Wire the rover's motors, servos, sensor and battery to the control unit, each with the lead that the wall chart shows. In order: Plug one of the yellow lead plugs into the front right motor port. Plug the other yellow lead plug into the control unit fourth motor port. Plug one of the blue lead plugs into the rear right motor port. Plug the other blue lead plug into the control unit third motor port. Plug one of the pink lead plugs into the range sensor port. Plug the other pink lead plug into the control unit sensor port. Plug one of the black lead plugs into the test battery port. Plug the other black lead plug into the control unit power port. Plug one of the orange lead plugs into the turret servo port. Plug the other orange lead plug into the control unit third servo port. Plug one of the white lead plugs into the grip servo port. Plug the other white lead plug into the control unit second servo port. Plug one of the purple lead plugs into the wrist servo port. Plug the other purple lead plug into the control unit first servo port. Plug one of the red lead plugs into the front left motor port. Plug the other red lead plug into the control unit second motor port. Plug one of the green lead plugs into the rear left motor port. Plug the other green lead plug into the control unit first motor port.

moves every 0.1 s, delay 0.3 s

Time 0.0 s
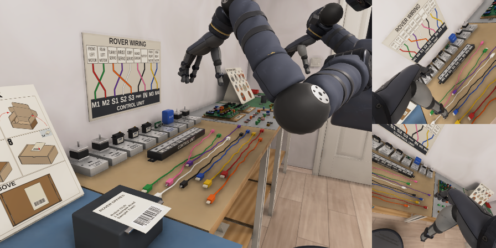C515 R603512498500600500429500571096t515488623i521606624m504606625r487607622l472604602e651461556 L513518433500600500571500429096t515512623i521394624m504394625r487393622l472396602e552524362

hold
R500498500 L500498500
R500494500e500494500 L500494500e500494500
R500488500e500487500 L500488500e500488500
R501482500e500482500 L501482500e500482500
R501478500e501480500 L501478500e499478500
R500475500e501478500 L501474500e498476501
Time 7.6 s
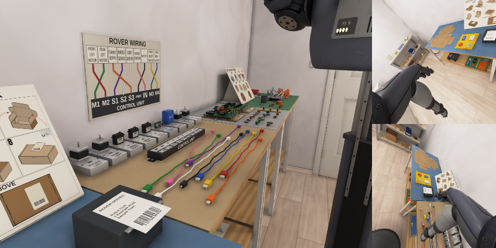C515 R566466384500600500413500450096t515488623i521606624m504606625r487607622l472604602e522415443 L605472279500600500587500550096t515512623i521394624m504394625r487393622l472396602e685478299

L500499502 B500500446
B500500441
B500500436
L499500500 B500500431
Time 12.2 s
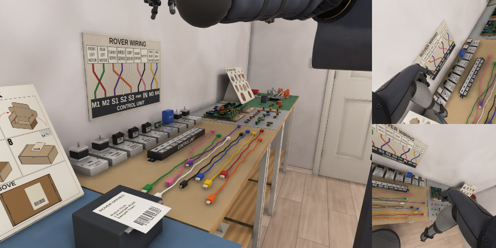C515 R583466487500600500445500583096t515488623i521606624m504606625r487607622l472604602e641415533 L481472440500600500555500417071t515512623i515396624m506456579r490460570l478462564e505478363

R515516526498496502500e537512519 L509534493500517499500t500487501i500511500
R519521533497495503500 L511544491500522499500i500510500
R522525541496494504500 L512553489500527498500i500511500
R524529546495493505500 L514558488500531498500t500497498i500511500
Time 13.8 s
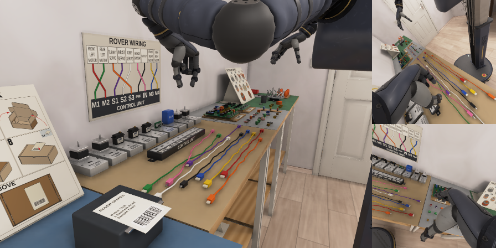C515 R616506549483595475420502560096t515488623i521606624m504606625r487607622l472604602e724463531 L502519421505599491418499443015t515475624i516435624m506456573r490460566l479461560e519490352

R506508512500498501500 L516544485497535499500m500500501
L516553485498534500500t500505501
R501500500 L514554487498531500500e488487507
L512551489499526500500e484485512
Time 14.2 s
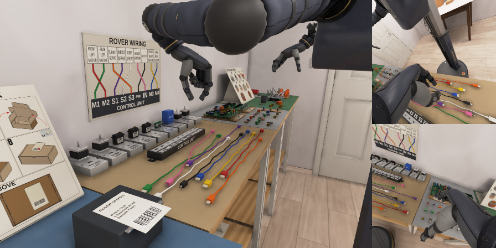C515 R622514560481594472417500555096t515488623i521606624m504606625r487607622l472604602e725464529 L508531415500599486400499491010t515472624i515436624m506456574r490460566l479461559e516488354

L510549491499522500500e483488515
L509548493499517500500e488502515
L506544495500512500500e499520510
L504537497500506500500e507528504
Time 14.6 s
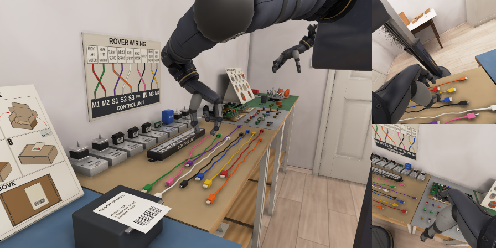C515 R623514561481594472417500555096t515488623i521606624m504606625r487607622l472604602e725464529 L513551410495599484405500530015t515475624i515432625m506456574r490460566l479461560e512483357

L503526498500502500500
L501513499
hold
L500500501
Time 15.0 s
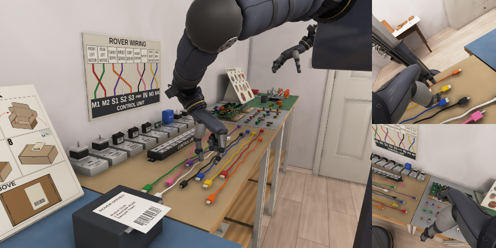C515 R622514561481594472417500555096t515488623i521606624m504606625r487607622l472604602e725464529 L516570408492598484412500547015t515475624i515432625m506456574r490460566l479461560e510490361

hold
hold
hold
Le494491502
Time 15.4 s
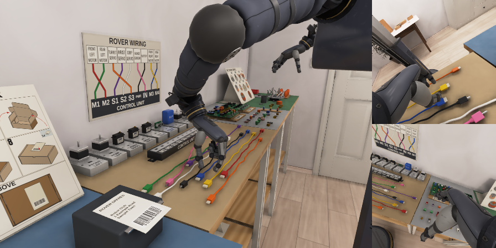C515 R622514561481594472417500555096t515488623i521606624m504606625r487607622l472604602e725464529 L516573408492598485412500547015t515475624i515432625m506456574r490460566l479461560e512493362

Le488483506
Le486480508
Le487481508
Le489484508
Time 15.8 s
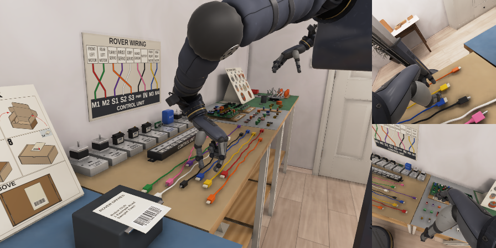C515 R622514561481594472417500555096t515488623i521606624m504606625r487607622l472604602e725464529 L516573408492598484412500547015t515475624i515432625m506456574r490460566l479461560e509489363

Le491486507
Le493488506
Le494490505
Le495491504
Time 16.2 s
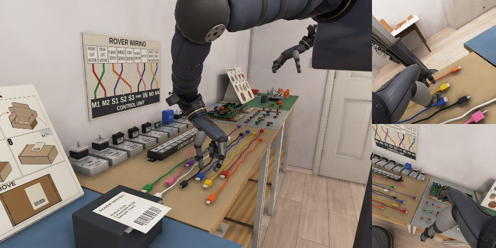C515 R622514561481594472417500555096t515488623i521606624m504606625r487607622l472604602e725464529 L516573408492598484412500547015t515475624i515432625m506456574r490460566l479461560e505484366

Le495492505
L500499499
hold
hold
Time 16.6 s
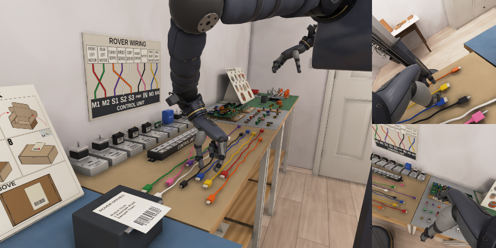C515 R622514561481594472417500555096t515488623i521606624m504606625r487607622l472604602e725464529 L516573408492598484412500547015t515475624i515432625m506456574r490460566l479461560e503480368

L500500500
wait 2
L501502500496500502500
L502505499490500505500
L503508500484499508500
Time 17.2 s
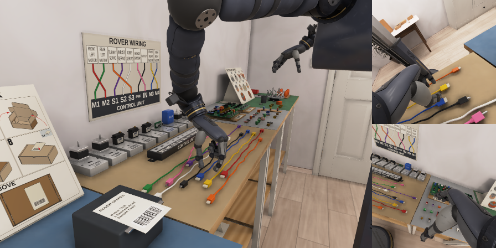C515 R622514561481594472417500555096t515488623i521606624m504606625r487607622l472604602e725464529 L516573408492598485412500547015t515475624i515432625m506456574r490460566l479461560e502478369

L503509500480499511500
L503511500479499511500
L503512499481499510500
L502514499485499508500
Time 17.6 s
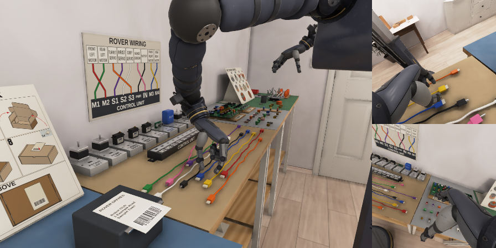C515 R622514561481594472417500555096t515488623i521606624m504606625r487607622l472604602e725464529 L516575407486595472412501547015t515475624i515432625m506456574r490460566l479461560e502486372

L501516499490500506500
L501513499495500503500
L500507499
hold
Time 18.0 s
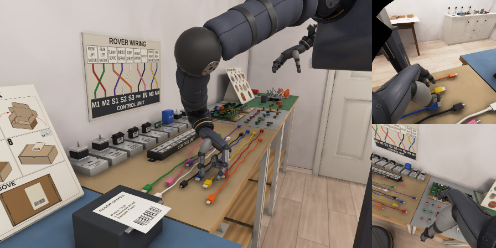C515 R622514561481594472417500555096t515488623i521606624m504606625r487607622l472604602e725464529 L517580405473580446411500545015t515475624i515432625m506456574r490460566l479461560e506503381

L500501500
hold
hold
L499499499505500498500t499500501
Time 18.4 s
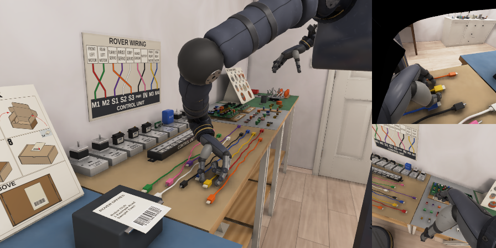C515 R623514561481594472417500555096t515488623i521606624m504606625r487607622l472604602e725464529 L517583405472578444411500545015t516475624i515432625m506456574r490460566l479461560e506504382

L499498498509500495500
L500499498507500496500t499500500
L500501499
hold
hold
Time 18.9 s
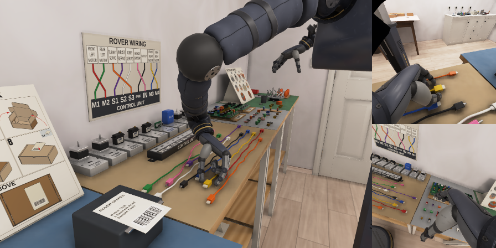C515 R622514561481594472417500555096t515488623i521606624m504606625r487607622l472604602e725464529 L517582405474582449411500545016t515475625i515432625m506456574r490460566l479461560e505501380

hold
hold
Lt499495500i500503501
hold
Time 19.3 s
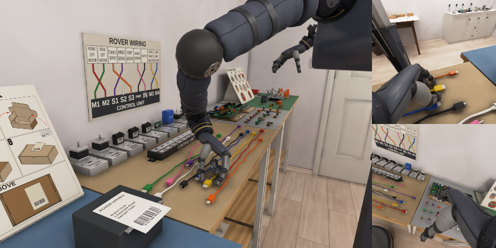C515 R622514561481594472417500555096t515488623i521606624m504606625r487607622l472604602e725464529 L517583405475584451411500545016t516475624i515432625m506456574r490460566l479461560e505500379

L500501500t499495500i500505500
Lt500495500i501507500
Li501507500
Lt500495500i501506500
Lt499499499i500503499
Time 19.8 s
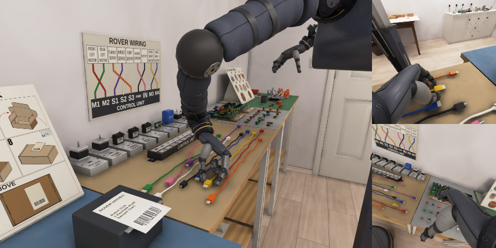C515 R623514561481594472417500555096t515488623i521606624m504606625r487607622l472604602e725464529 L517582405475584451411500545010t515471625i515434626m506456574r490460566l479461560e505501379

Lt500494498i501507498m500500499r500500499l500500499
Lt500488496i502512496m500500497r500500497l500500497
Lt500484495i502515494l501500497
Li502514495m500500497r500500497
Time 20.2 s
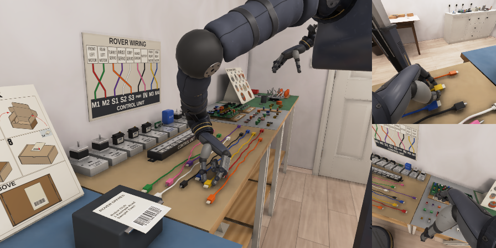C515 R623514561481594472417500555096t515488623i521606624m504606625r487607622l472604602e725464529 L517583405475584451411500545005t516469624i516441626m506456574r490460566l479461559e505501379

Lm500500497r500500497l501499498
Lm500500497r500500497l500500498
Lm500500497r500500497l500500498
Lm500500497r500500497l500500498
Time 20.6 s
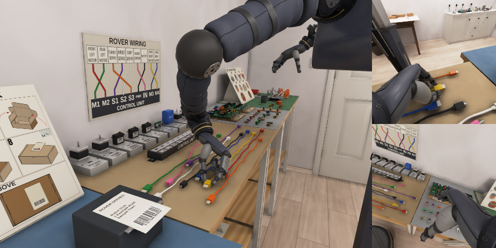C515 R622514561481594472417500555096t515488623i521606624m504606625r487607622l472604602e725464529 L517583405475584451411500545004t516468624i516442625m506456570r490460562l479461556e505501379

L500500500
L500497500m500500497r500499498l500499498
L500491500
L500483500t501490497i502510497m500500497r499499498
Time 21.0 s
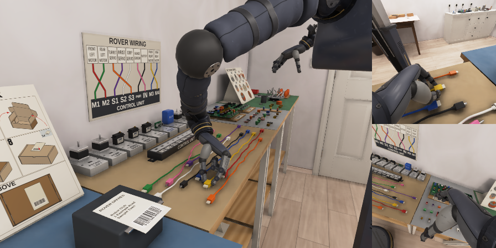C515 R622514561481594472417500555096t515488623i521606624m504606625r487607622l472604602e725464529 L517583405475584451411500545004t516467624i516442625m506456567r491460559l479460553e505501379

L500476500t501493498i501506498m500499498r499499499l500499499
L500478500m500499500r499498500
L500489499m500500501
Ll500500501
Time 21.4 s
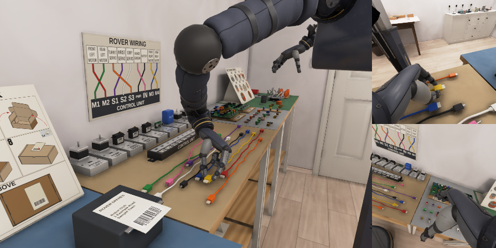C515 R622514561481594472417500555096t515488623i521606624m504606625r487607622l472604602e725464529 L517578405475584451411500545004t515467624i516441626m507456564r490459557l479459552e504498378

Lt501494499
L500500500m500500501
L500493500
L500481501
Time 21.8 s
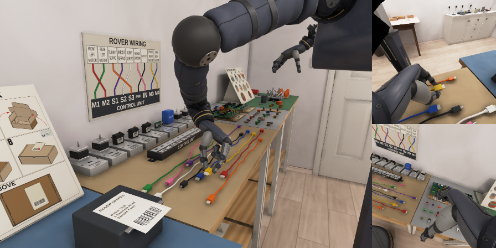C515 R622514561481594472417500555096t515488623i521606624m504606625r487607622l472604602e725464529 L517573405475584451411500545004t515468624i516441626m507456564r490458558l478459552e503495377

L499469507502498499500
L497461520506494499500
L495457533509490498500t501492498i501508498
L493456544512487497500t501491497i501509497m500500499
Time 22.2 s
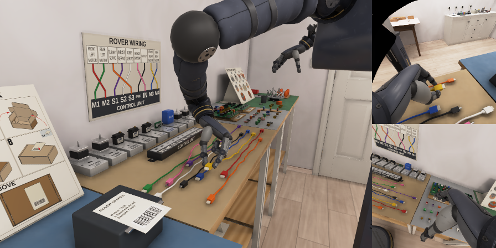C515 R622514561481594472417500555096t515488623i521606624m504606625r487607622l472604602e725464529 L517568405475584451411500545005t515468625i516441626m507455565r490457558l478459552e503493376

L492457551514485496500t502489497i502511497r500500499l501500499
L491459555516484496500t501488496i502512496m500500498
L492463557517483497500t501487496i502513495e494499514
L492467559517483498500t501486496i502515495r500499499
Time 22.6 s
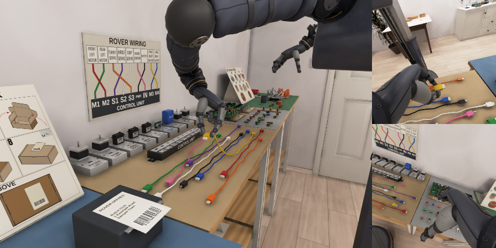C515 R622514561481594472417500555096t515488623i521606624m504606625r487607622l472604602e725464529 L515550421485591462405497530004t516467624i516441626m507455564r490457558l478459552e500486376

L492473562518482499500
L492479564518482501500
L493484565519481502500m500499500
L493489566520481503500
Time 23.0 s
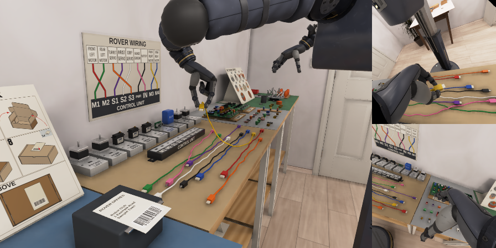C515 R622514561481594472417500555096t515488623i521606624m504606625r487607622l472604602e725464529 L512534450496599486400496502004t516467624i516442626m507455563r490457557l479459551e497487384

L493495566520481505500
L493499567519481506500
L493502568519480507500
L494504568519480508500
